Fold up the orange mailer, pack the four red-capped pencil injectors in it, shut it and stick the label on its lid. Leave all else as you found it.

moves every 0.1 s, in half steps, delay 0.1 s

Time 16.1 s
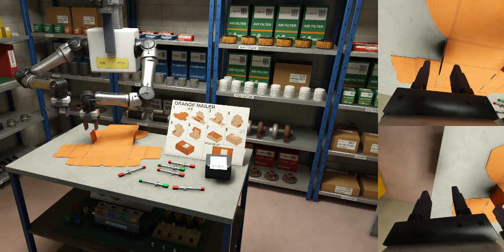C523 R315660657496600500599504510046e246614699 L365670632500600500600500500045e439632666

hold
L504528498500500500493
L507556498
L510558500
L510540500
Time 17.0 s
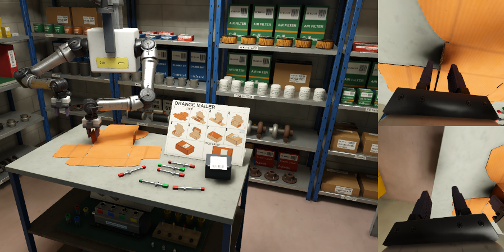C523 R315660657496600500599504510046e246614699 L367682631500600500600500500031e439635669

hold
L498498499500500500493
hold
L500500500500500500493
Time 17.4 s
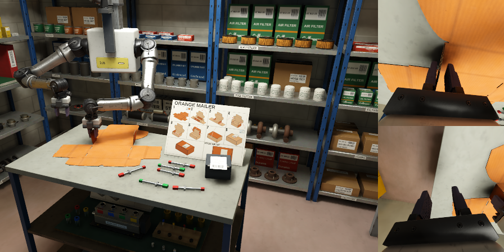C523 R315660657496600500599504510046e246614699 L367682631501600500600499500017e439635669

hold
L500500500500500500497
L500500500
L503500500500500500497
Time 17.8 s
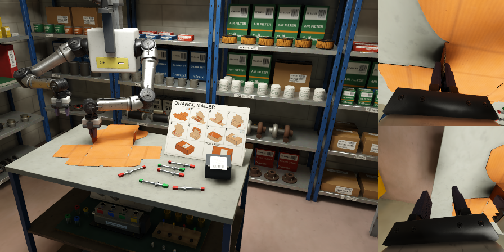C523 R315660657496600500599504510046e246614699 L367682631501600500600499500003e439635669

hold
hold
hold
L496498512500508500500
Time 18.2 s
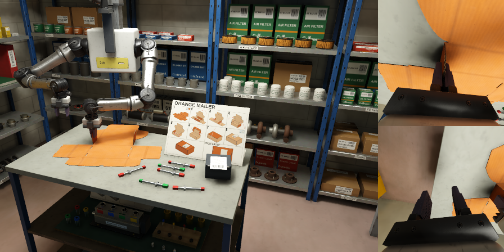C523 R315660657496600500599504510046e246614699 L367682631500600500600500500002e440635669

L494496525500520500500
L494496542502532501500
L495498554502542501500
L498500563500552500500e522498501
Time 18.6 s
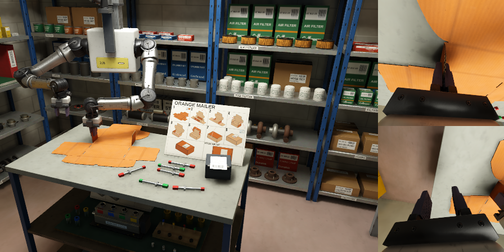C523 R315660657496600500599504510046e246614699 L366681636500600500599500487002e441635670

L503500564500558500500
L510498561500562500500
L517500557502562501500
L523500549502562501500
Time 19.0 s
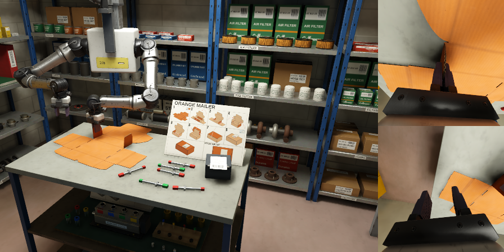C523 R315660657496600500599504510046e246614699 L367681649500600500585500447002e446635670

L529500541501562498500
L535498530501560498500
L539500524500560500500
L544500515500562500500
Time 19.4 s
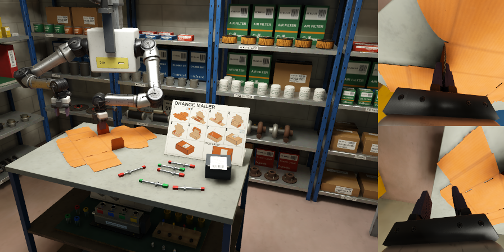C523 R315660657496600500599504510046e246614699 L374681659500600500548500412002e456632669

L545500506500562500500
L546500494501560498500e543462485
L549498487501560498500
L551498475500560500500
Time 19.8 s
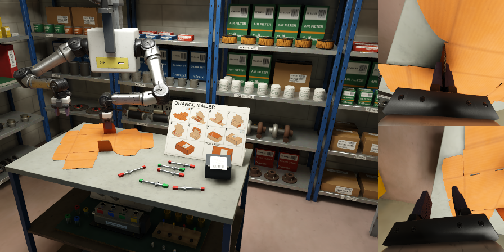C523 R315660657496600500599504510046e246614699 L382681660500600500509500400002e464626667

L550500469500562500500
L548500458500560500500
L545500449500560500500
L542500439500560500500
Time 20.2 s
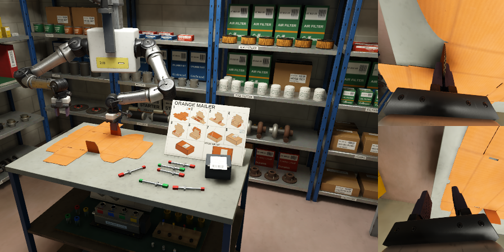C523 R315660657496600500599504510046e246614699 L394681652500600500460500408002e474616664

L540500432498562499500
L537498426498562499500
L533498420500562500500
L527498413500562500500
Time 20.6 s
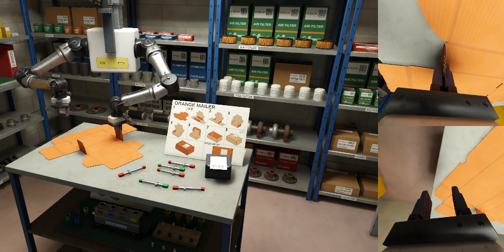C523 R315660657496600500599504510046e246614699 L401681640500600500427500432002e476610662

L520500408498560499500
L514500413498554499500
L510500423500548500500
L507502440500538500500
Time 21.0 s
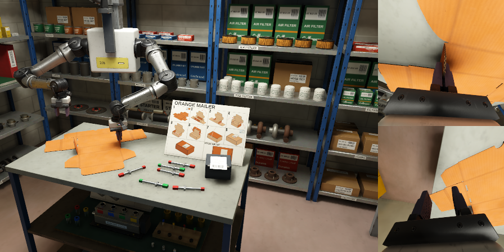C523 R315660657496600500599504510046e246614699 L406681621500600501405501469002e472605658

L502502457499526502500
L500502480497514500500
hold
L500500500
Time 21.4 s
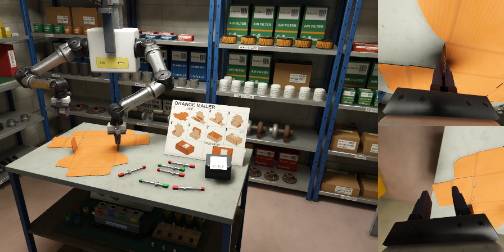C523 R315660657496600500599504510046e246614699 L407681612500600500401500489002e468604656

hold
L500500500500500500540
L500500500500500500540
L500498500500500500540
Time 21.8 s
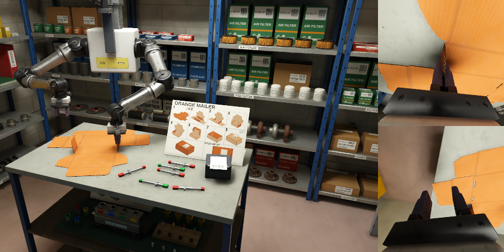C523 R315660657496600500599504510046e246614699 L407681612500600500401500489002e468604656

L500498500500500500540
L500490503500500500538e504486495
L502460507500496500500
L506432512500488500500
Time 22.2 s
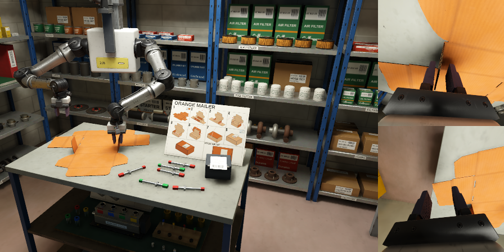C523 R315660657496600500599504510046e246614699 L407680612500600500401500489030e468603656

L513442529500460500500
L521470550500432500500
L526492566500418500500
L526496569500416500500
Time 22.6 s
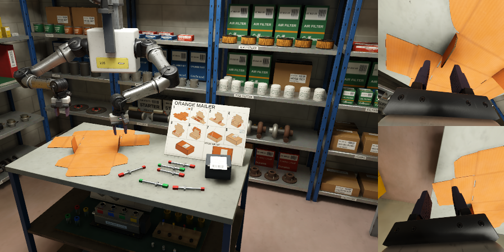C523 R315660657496600500599504510046e246614699 L411669622500600499414500449045e479599659

L526498566500414500500
L526498566501414498500e542508531
L526496566501414498500
L526496566498416499500
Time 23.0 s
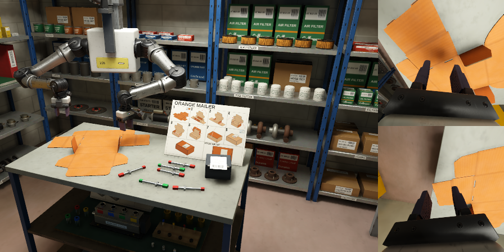C523 R315660657496600500599504510046e246614699 L416669634501600499453500412045e487601664

L526498566498416499500
L528498567500416500500
L526496566500414500500
L526496566500414500500
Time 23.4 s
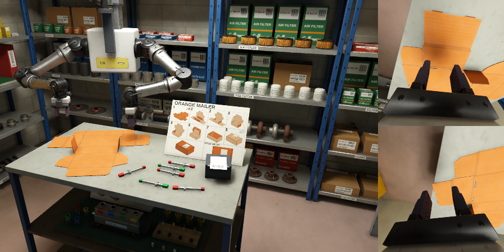C523 R315660657496600500599504510046e246614699 L421668648502600499513499401045e495604673

L526500563500416500500
L525504561498416499500e530510540
L523508557500416497500
R500506500 L519514551501414498500
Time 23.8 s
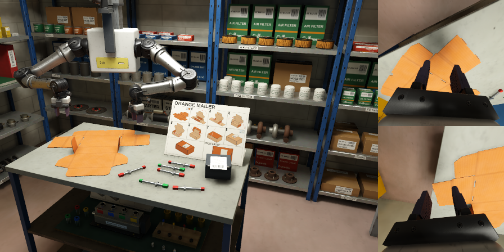C523 R315660657496600500599504510046e246614699 L427668661503600499568498427045e502607682

R500542500 L515526541500414500500
R500580500 L510538530498416499500
R502600501 L507554515497416498500
R502594501 L504562505497420498500
